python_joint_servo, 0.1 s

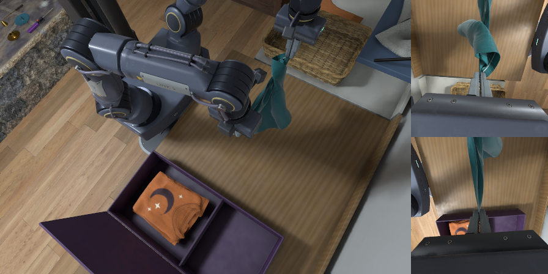R joints -41 31 -33 65 -1 91 -78, 498 -117 332, 0 5 -100, 100 1 0, 2. L joints -3 26 23 67 -26 95 -67, 498 164 333, 0 -6 -100, -100 0 0, 2. Torso joints 461. Base. Camera 645 -331 944, -31 24 -92, 81 57 -13
right.servo_j([-0.723, 0.537, -0.572, 1.143, -0.009, 1.595, -1.369])
right.gripper.move(0.002)
left.servo_j([-0.044, 0.457, 0.410, 1.170, -0.446, 1.661, -1.162])
left.gripper.move(0.002)
torso.move(0.461)
base.move(0.000, 0.000, 0.000)

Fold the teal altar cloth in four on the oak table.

right.gripper.move(0.000)
left.gripper.move(0.003)
